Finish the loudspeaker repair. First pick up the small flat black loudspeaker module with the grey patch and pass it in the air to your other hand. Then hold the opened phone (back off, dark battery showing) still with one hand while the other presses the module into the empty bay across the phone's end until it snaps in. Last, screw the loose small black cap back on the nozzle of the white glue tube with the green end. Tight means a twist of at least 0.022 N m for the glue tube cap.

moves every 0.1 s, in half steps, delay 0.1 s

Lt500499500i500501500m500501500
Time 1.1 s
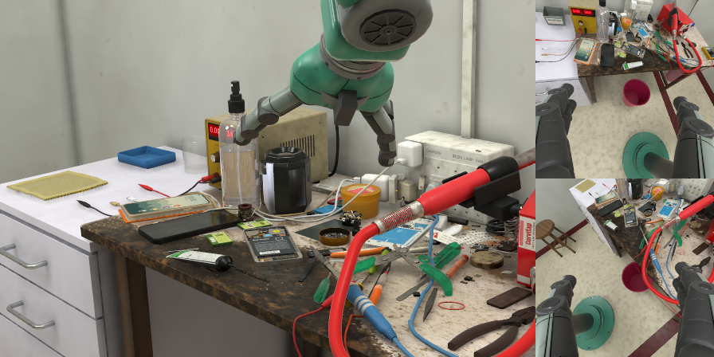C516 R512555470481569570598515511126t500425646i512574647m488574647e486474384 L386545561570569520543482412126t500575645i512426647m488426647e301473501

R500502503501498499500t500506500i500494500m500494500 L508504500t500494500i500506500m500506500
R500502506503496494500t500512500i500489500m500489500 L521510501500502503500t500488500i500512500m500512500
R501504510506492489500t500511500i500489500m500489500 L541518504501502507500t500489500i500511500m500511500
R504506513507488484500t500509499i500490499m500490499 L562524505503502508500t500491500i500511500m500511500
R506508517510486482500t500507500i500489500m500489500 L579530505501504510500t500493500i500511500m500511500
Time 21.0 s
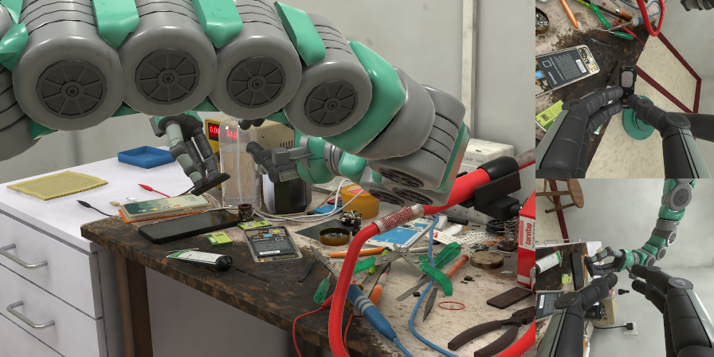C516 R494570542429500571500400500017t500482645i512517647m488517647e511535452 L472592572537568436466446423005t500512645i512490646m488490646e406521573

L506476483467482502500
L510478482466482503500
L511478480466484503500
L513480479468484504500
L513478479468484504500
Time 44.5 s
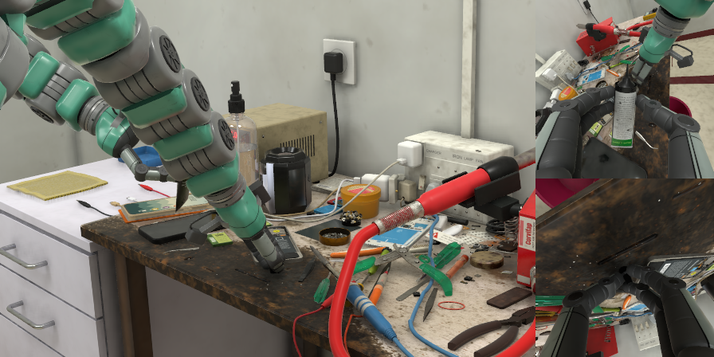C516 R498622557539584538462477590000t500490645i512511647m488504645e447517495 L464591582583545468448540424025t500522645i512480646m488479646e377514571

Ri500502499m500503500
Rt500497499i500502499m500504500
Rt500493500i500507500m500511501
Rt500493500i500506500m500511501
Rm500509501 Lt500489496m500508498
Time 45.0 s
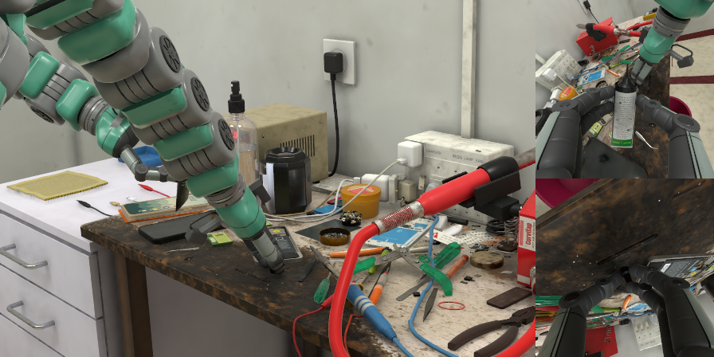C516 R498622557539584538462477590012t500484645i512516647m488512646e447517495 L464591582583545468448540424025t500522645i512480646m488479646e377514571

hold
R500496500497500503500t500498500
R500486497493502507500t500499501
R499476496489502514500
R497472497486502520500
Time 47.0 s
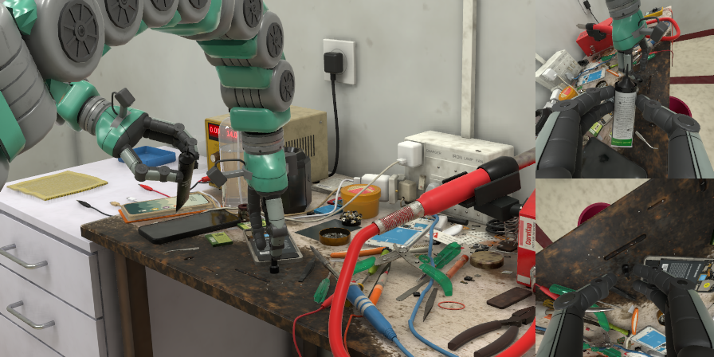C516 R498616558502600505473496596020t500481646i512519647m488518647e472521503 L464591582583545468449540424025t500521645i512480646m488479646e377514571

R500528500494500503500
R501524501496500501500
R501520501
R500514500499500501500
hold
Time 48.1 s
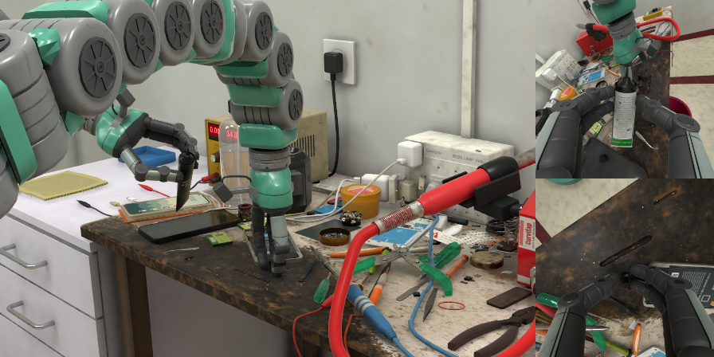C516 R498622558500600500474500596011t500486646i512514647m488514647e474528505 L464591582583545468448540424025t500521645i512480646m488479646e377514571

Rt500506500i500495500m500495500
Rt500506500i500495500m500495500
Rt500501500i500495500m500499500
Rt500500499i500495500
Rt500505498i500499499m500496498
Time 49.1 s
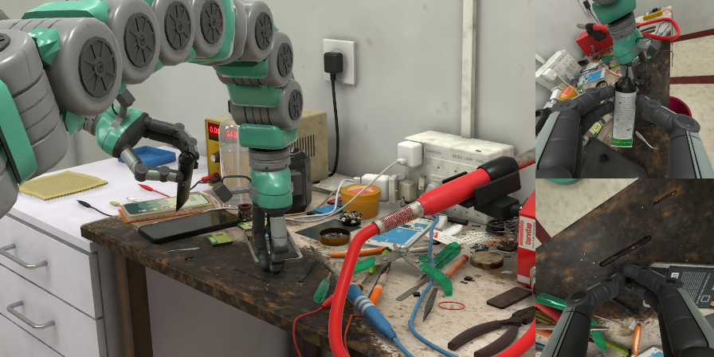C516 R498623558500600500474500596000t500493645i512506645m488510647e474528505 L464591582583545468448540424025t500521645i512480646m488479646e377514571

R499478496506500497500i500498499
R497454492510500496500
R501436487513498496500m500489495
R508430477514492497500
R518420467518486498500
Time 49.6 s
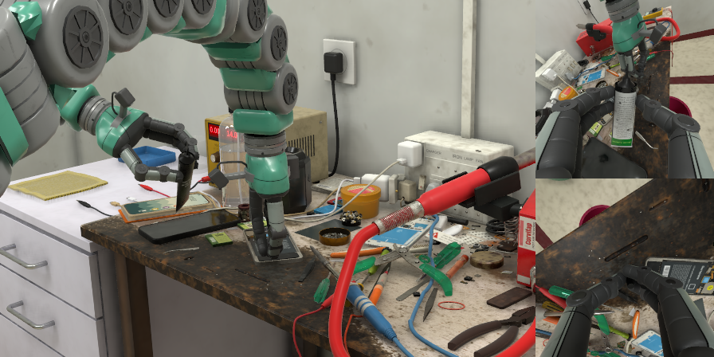C516 R498613556502600508472493596000t500494645i512505645m488510647e471513498 L464591582583545467448540424025t500521645i512480646m488479646e377514571

R522416455520480503500 L503500497
R528412452520478503500 L518498484
R528414449520478503500 L538498470
R527414450520478503500 L560496453
R525412452520476503500 L576492440
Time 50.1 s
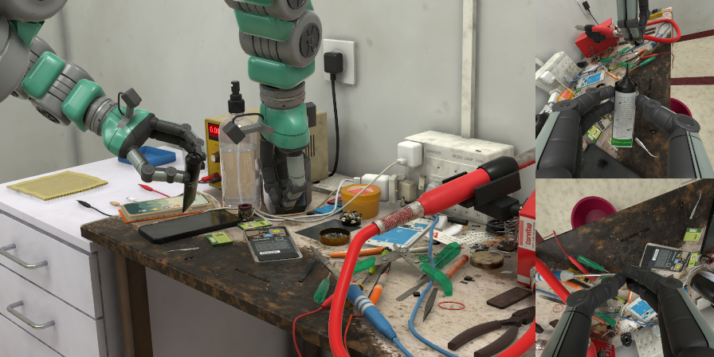C516 R505589544498596528455474585000t500494645i512505645m488510647e478491474 L470591577583545467448540424025t500521645i512480646m488479646e383514567

R525420455518476504500 L582492434
R521424459521476504500 L584492434
R507450482523476503500 L579492440
R492478506523476503500 L565492449
R479504527523478503500 L545494466500498500500
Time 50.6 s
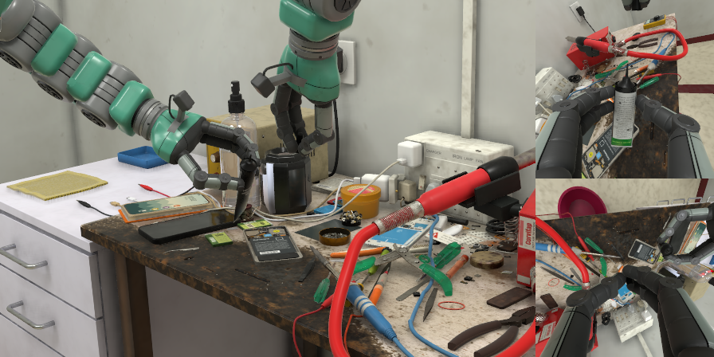C516 R508570536486587547437456564000t500494645i512505645m488510647e486484455 L494589559583545467448540424025t500521645i512480646m488479646e399512557

R472520540523480503500 L527496479
R475520534518484501500 L511498491
R485512521511490500500i500499500m500489495
R493504510506496500500
R499502504503500500500
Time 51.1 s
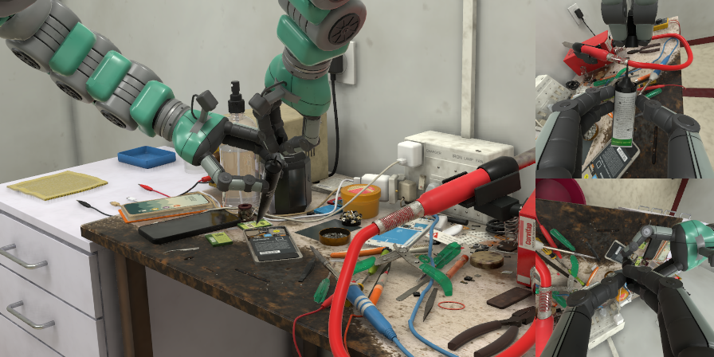C516 R503574543478580556430447549000t500494645i512506645m488510647e489491455 L497589556583546468449540424025t500521645i512480646m488479646e401512555

hold
hold
R501502501501500501500
R501508504503498503500
R501510507504498504500
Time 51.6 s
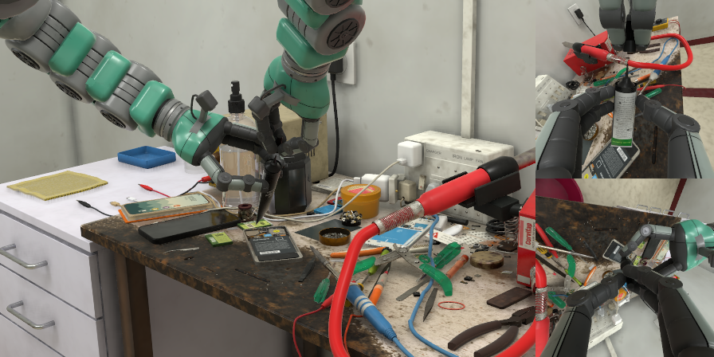C516 R503575544477579557431446548000t500494645i512506646m488510647e490492455 L497589556583545468449540424025t500521645i512480646m488479646e401512555

R500508506
R500506503501500501500
hold
hold
Li500509497
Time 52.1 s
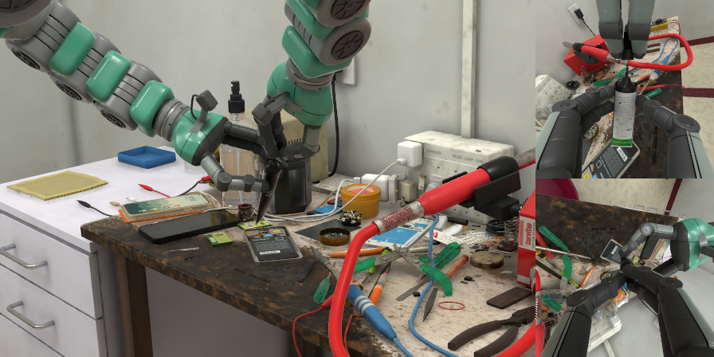C516 R503576545476578558431444547000t500494645i512506646m488510647e491494455 L497589556583545468449540424025t500521645i512480646m488479646e401512555

hold
R499504501
R499506504
R497508506
R497508506
R497508506
R497508506
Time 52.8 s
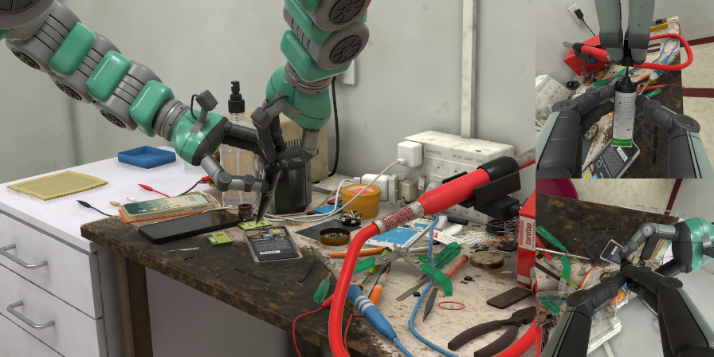C516 R503578546476578558431444547000t500494645i512506646m488510647e491495457 L497589556583545468449540424025t500521645i512480646m488479646e401512555

R497508506
R499508504
R499506501
Ri500496498m500494498
Rt500504498i500497499m500499500 L501500499
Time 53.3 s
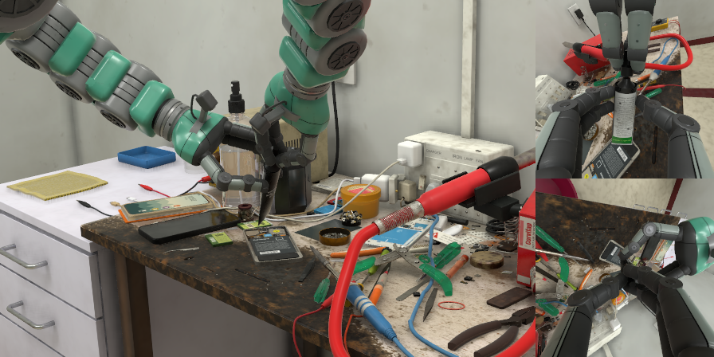C516 R502579547476578558431444547000t500496645i512506646m488503644e491496458 L497588556583545468449540424025t500521645i512480646m488479646e401512555

hold
Rm500499500
R501494496
R503490491t500503498i500498499m500499500
R503492494t500499499i500501499m500503500
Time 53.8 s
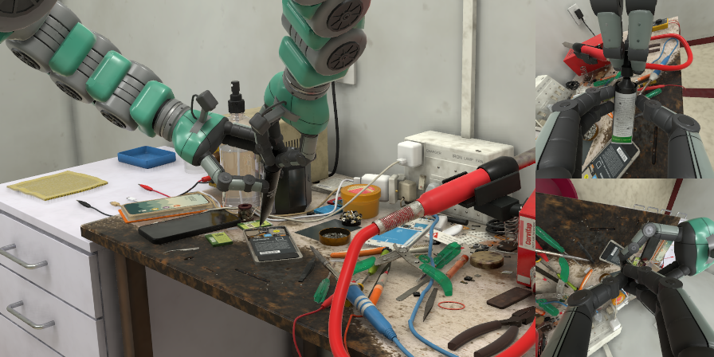C516 R502579547476578558431444547000t500496644i512506646m488504645e491495457 L497588556583545468449540424025t500521645i512481646m488479646e401512555

Rt500490501i500508501m500509501
R500498500t500485501i500512501m500513501
Rt500487501i500512501m500513501
Ri500510501m500511501
Ri500508500m500508501
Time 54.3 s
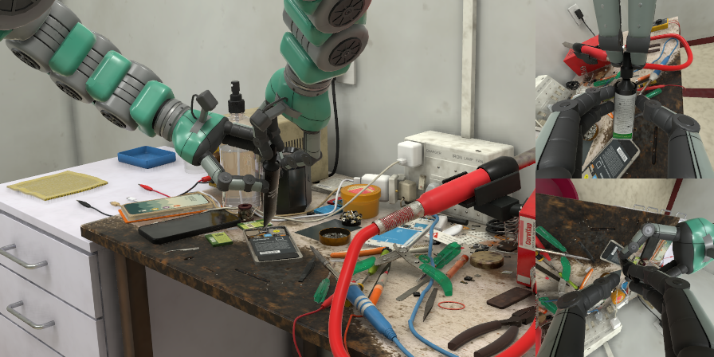C516 R502578546476578558431444547017t500482645i512516646m488516646e491495457 L497588556583545468449540424024t500521645i512481646m488479646e401512555

Ri500504500m500503500
R500500500499498499500i500499500m500499500
R500498500498492487500
R500498503498480473500m500498500
R501498504505458463500
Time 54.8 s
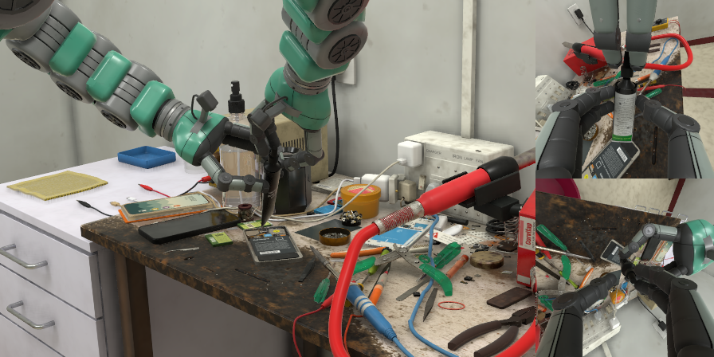C516 R503578546479580557426449544022t500480645i512520647m488520646e489493458 L497588556583545468449540424024t500521645i512481646m488479646e401512555

R501496504514438455500i500499500
R501496504515430450500
R499498504517430452500
R496498501512444462500
R493498499508464474500
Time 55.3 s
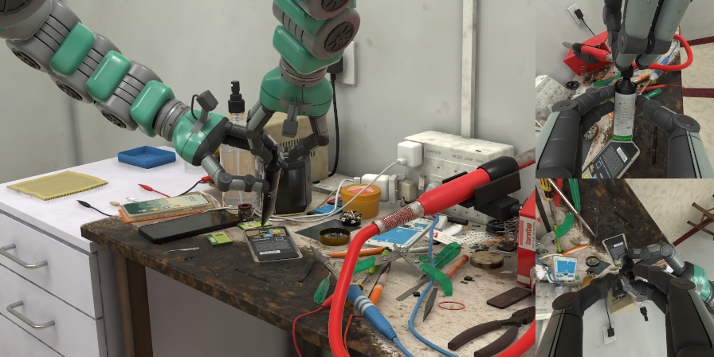C516 R503577547480581555402485487021t500480645i512518646m488519646e488494458 L497589556583545468449540424024t500521645i512481646m488479646e401512555

R494498500504482487500
hold
hold
hold
R499502501499504493500
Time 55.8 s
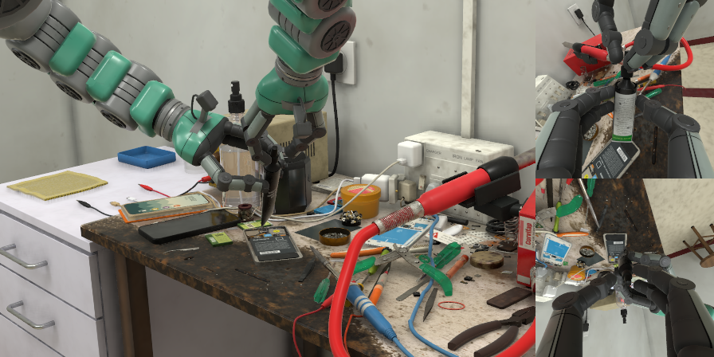C516 R502577547481581555403494475021t500480645i512518646m488519646e487494458 L497588556583545468449540424024t500521645i512481646m488479646e401512555

R494508503496506487500t500504499i500497499m500497499
R493512504t500502500i500498500m500498500
R499510507t500501500i500499500m500499500
R501506504500502500500t500504499i500497499m500497499
Rt500500501i500499500m500500501 L500500500
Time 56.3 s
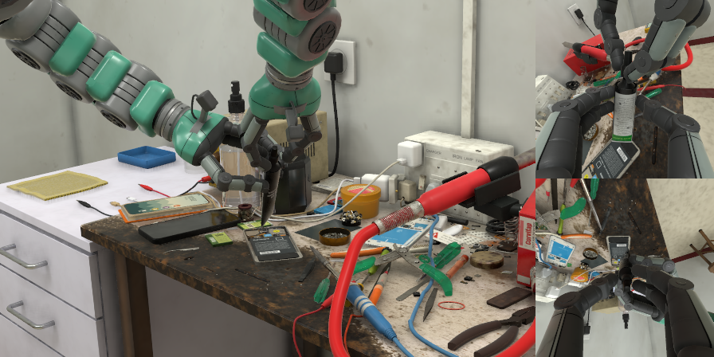C516 R501579548487583554402499478016t500483645i512516646m488517646e485493460 L497589556583545468449540424024t500521645i512481646m488479646e401512555

Rt500503499i500498499m500498499
Rt500499500i500501500m500501500
Rt500504499i500498500m500497500
Rt500503501i500497501m500497501
hold
Rt500503501i500496501m500496501
Rt500504500i500495500m500495500
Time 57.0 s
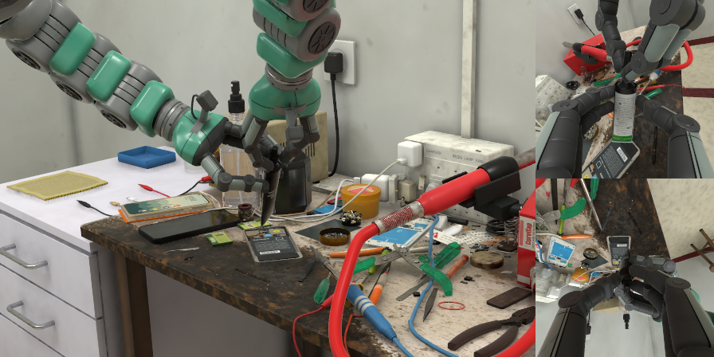C516 R501579548487583554402499479008t500487645i512513647m488514647e485493460 L497589556583545468449540424024t500521645i512481646m488479646e401512555

Rt500505500i500495500m500497500
Rt500500499i500494500m500500499
Rt500501500i500497500m500497499
Rt500504498i500498499m500494498
Rt500508497i500497497m500492497
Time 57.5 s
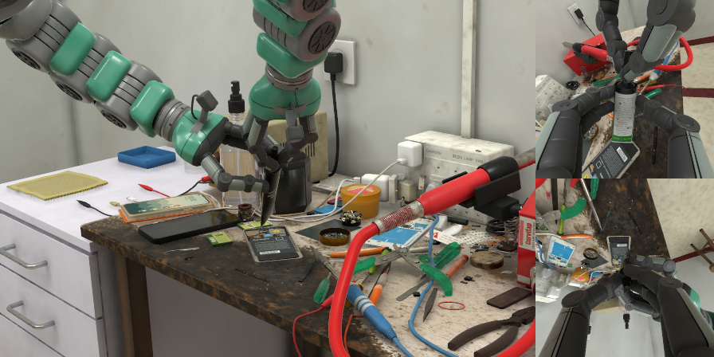C516 R501579548487583554402499479002t500489646i512506647m488512647e485493460 L497589556583546468449540424024t500521645i512481646m488479646e401512555

Rt500509496m500492497
hold
Rt500507497m500492497
hold
hold
R500500500497516509500
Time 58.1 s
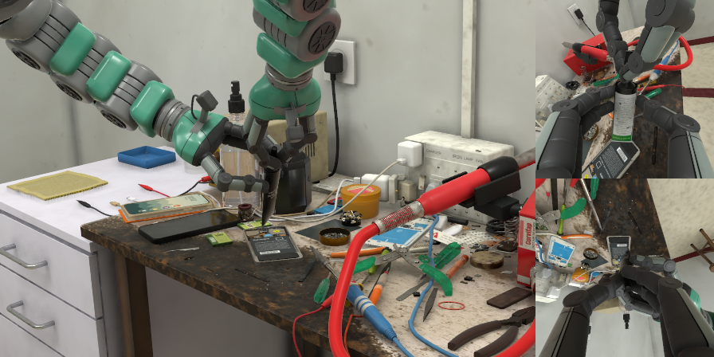C516 R501579548487583554402499478000t500491645i512503644m488512647e485493460 L497589556583545468449540424024t500521645i512481646m488479646e401512555

R500502500496534521500
R499502499492556537500
R497502497489574548500
R496502499486584554500
R496502499486586557500
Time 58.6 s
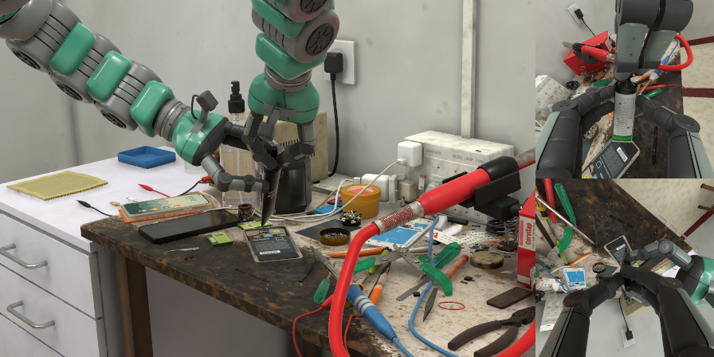C516 R501580548488583554413465534000t500492645i512504644m488512647e484491461 L497589556583546468449540424024t500521645i512481646m488479646e401512555

R496502499488586555500
R497502500488586555500
R497502500488586555500
R497500500488586555500
R497500503488586555500
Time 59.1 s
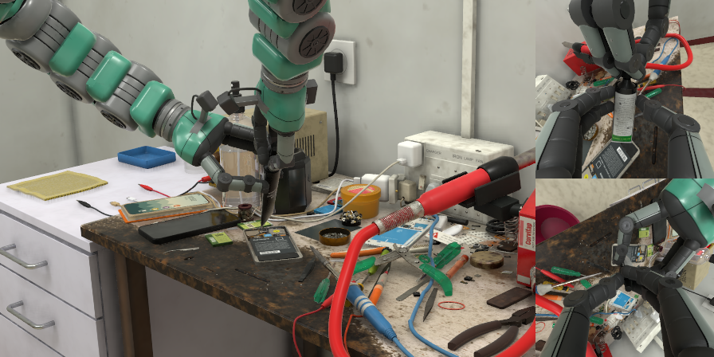C516 R499580548488583554491445583000t500492645i512504644m488512647e482489463 L497589556583546468449540424024t500522645i512481646m488479646e401512555

R497498503488586555500
R499498501488586555500
R500500503486586557500
R499500504486586557500
R499500504488586555500t500505498m500491497
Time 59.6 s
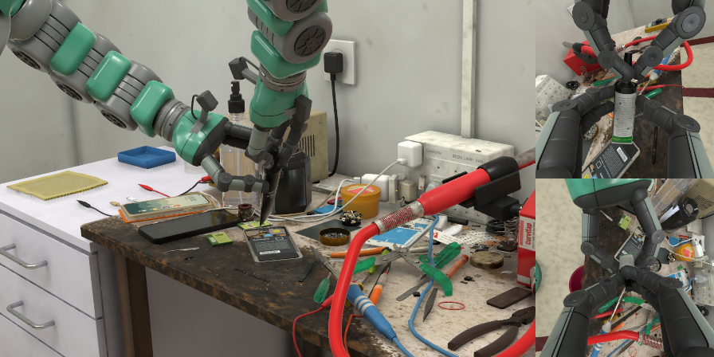C516 R499579549487584553577474558000t500492645i512504644m488512647e479488466 L497589556583546468449540424025t500521645i512480646m488479646e401512555

R500500503488586555500
R500500503488586555500
R501500504488586555500
R503500503488586555500
R501500501488586555500
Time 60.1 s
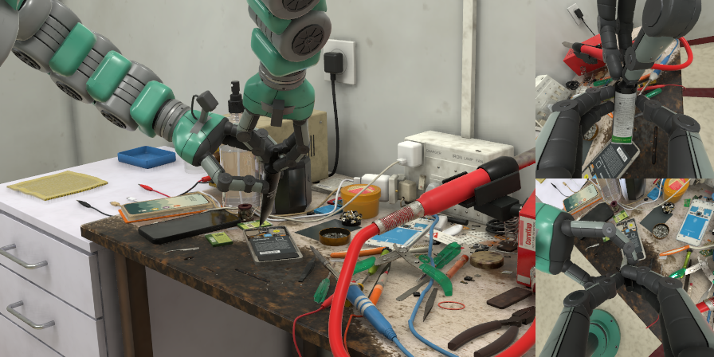C516 R499579550488584554595526482000t500492645i512504644m488512647e477488468 L497589556583546468449540424025t500521645i512481646m488479646e401512555

R501500501488586555500
R504502501488588555500
R504502501488588555500
R504502501489586557500
R503502500489586557500
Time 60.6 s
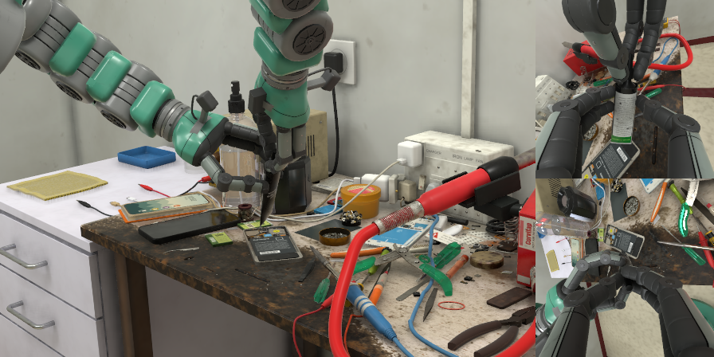C516 R500579550488583554529555422000t500492645i512504644m488511647e476489469 L497589556583546468449540424025t500522645i512481646m488479646e401512555

R504504499486586557500
R501504499486582554500
R501504499490568544500
R501502499493550533500
R501502499496528518500
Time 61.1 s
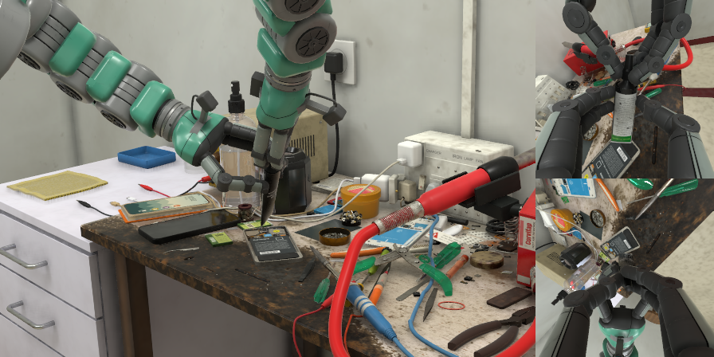C516 R501580550487583554451542424000t500492645i512504644m488511647e476489470 L497589556583546468449540424025t500522645i512481646m488479646e401512555

hold
hold
hold
Lt500484495i500512496m500512497
Lt500483494i500513496m500513496
Lt500482493i500514495m500514496
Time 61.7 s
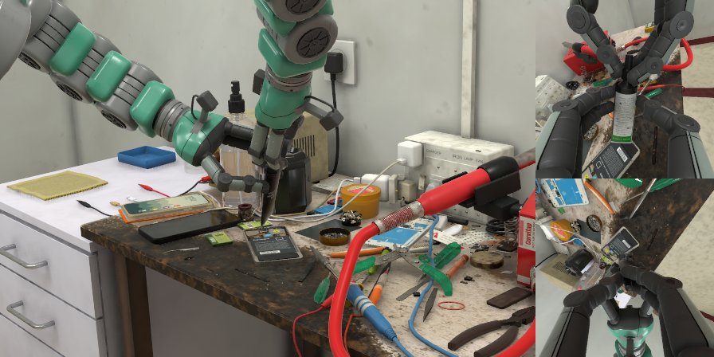C516 R501580550487583554447540425000t500492645i512504644m488511647e476489470 L497589556583546468449540424024t500521645i512481646m488480646e401512555

hold
hold
R500496497
R500490494t500504499m500494498
R500492494t500501499m500498499
Rt500500499i500501500m500501500
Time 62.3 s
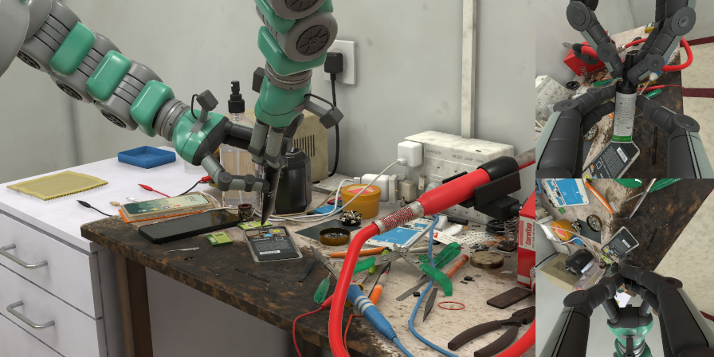C516 R501579549487583554447540425000t500491646i512504644m488511647e476489469 L497588556583545468449540424023t500521645i512482646m488481646e401512554

Rt500499499i500502500m500502500
Rt500499500i500503500m500503500
Rt500498500i500503500m500503500
Rt500494500i500507501m500506500
Rt500493500i500510502
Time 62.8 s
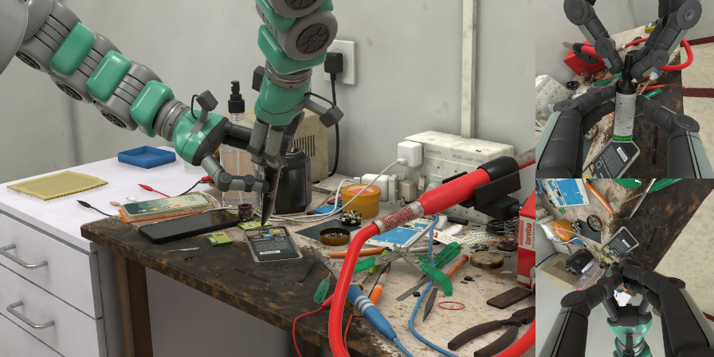C516 R501578549487583554447540425007t500487645i512508644m488515647e476488469 L497589556583545468449540424023t500521645i512482646m488481646e401512555

Rt500494500i500509502
Ri500506501
R500500500500494497500i500504501
R500500500505466477500
R499500501510434456500
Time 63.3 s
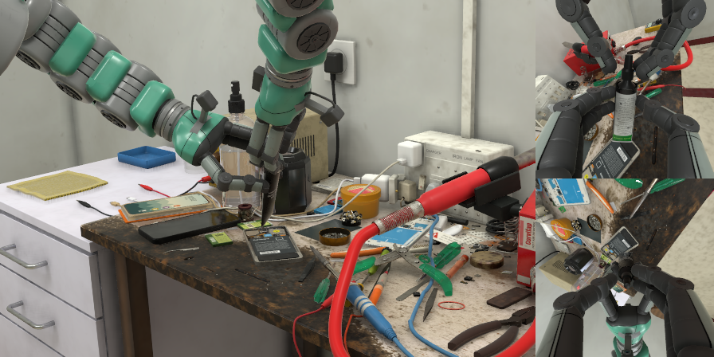C516 R501578549487583554458545421019t500481645i512517646m488518647e476488469 L497589556583545468449540424023t500521645i512482646m488481646e401512555

R497498503512418448500
R497498503512416448500
R497500503511418446500
R497500503512418445500
R497502500514416446500
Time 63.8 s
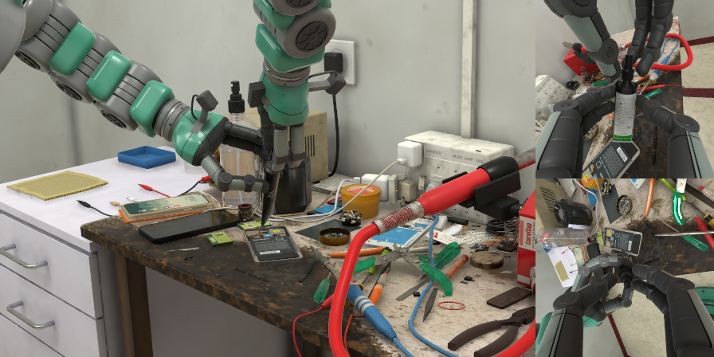C516 R500578549488584553548552429019t500481645i512518646m488518647e476488468 L497589556583545468449540424023t500521645i512482646m488481646e401512555

R497502500514416446500e500500500
R497500500512416445500
R497500500511416446500
R497500500512416448500
R499502499514416446500
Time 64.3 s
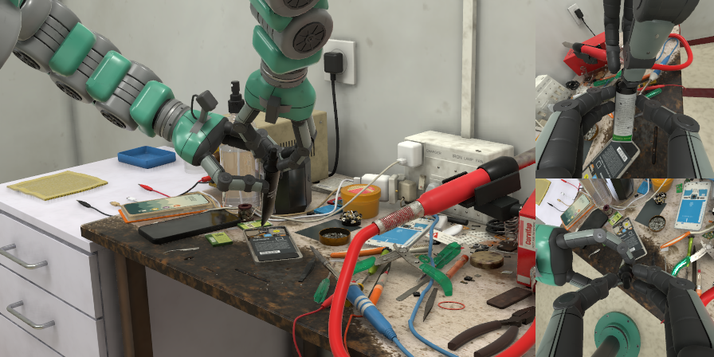C516 R499579549487583554598517497019t500481645i512518646m488518647e477488468 L497589556583545468449540424023t500521645i512482646m488481646e401512555

R499502499512416445500
R497502497511416446500
R497504497511416446500
R500504497514416446500
R501502499514416446500
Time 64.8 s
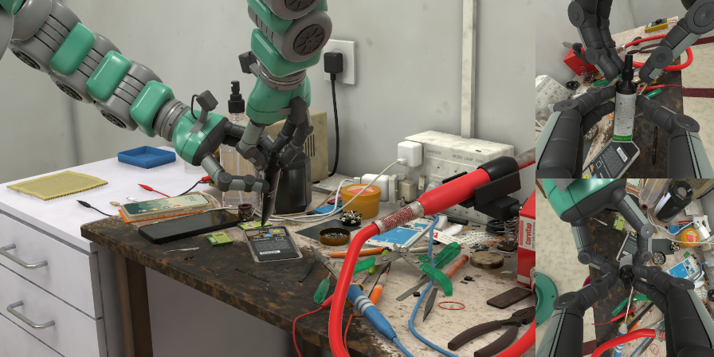C516 R499579549487583554566467567019t500481645i512518646m488518647e480488466 L497589556583545468449540424023t500521645i512482646m488481646e401512555

R501502499511416446500
R501502499511418446500
R503502500514416446500
R503502500514416446500
R503502500512416445500
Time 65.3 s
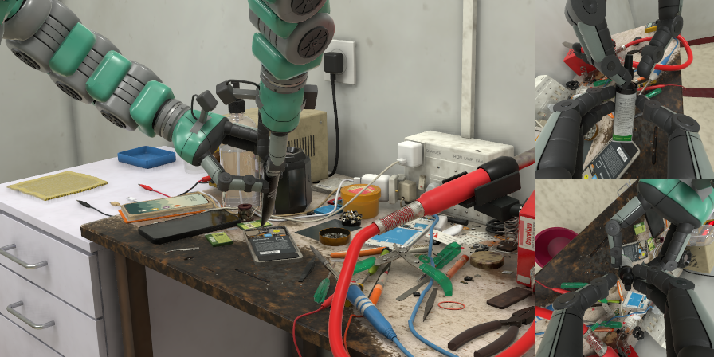C516 R500580548487583554479445580019t500481645i512518646m488518647e482490463 L497589556583545468449540424023t500521645i512482646m488481646e401512555

R503500500511418446500
R504500501511420449500t500502500i500498500m500497499
R501502501508438460500t500502499
R500502500505462475500t500501500m500498500
R499500501504482487500t500502500m500499500
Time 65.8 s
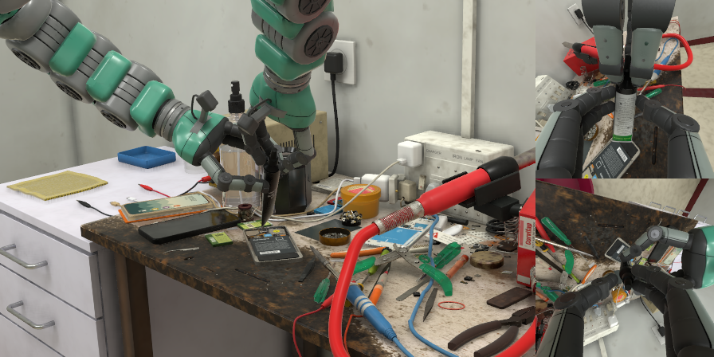C516 R500580549488584554417461541016t500483645i512516646m488516646e484491462 L497589556583545468449540424023t500521645i512482646m488481646e401512555

R500500500501494496500t500504499i500497499m500496499
Rt500499500i500499500m500499500
Rt500499500
Rt500498501i500501501
Rm500501500
R499502501t500501501i500498500m500498500
Rt500504500i500494500m500496500
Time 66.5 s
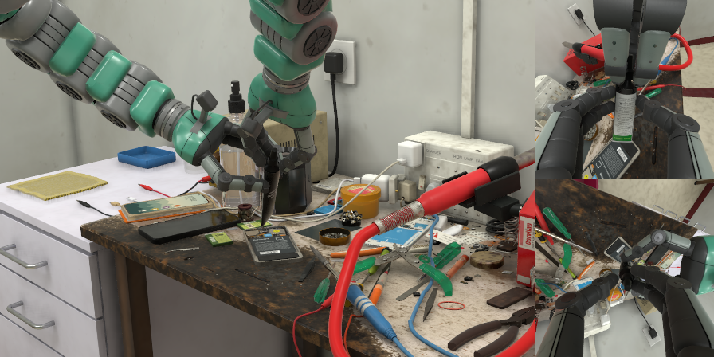C516 R500580549488584554417462540013t500484646i512514647m488514646e484492462 L497589556583545468449540424023t500521645i512482646m488481646e401512555

R500500500t500505500m500496500
Rt500505500i500495500m500495500
Rt500505500i500494500m500495500
Rt500505500i500494500m500501500
Rt500502499i500499499m500498499
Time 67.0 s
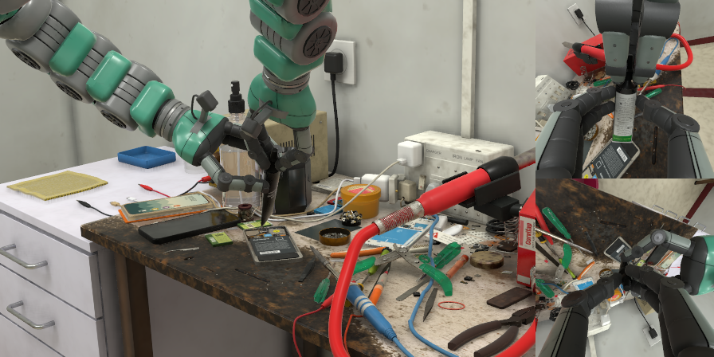C516 R500580549488583554417462540002t500489646i512507647m488511647e484491462 L497589556583546468449540424023t500521645i512482646m488481646e401512555

Rt500503498i500499498m500495498
R500500500499506504500t500503498m500493498
R497500500495534523500t500504498i500499499
R497500500492564542500i500499500m500494498
R499500499489580551500
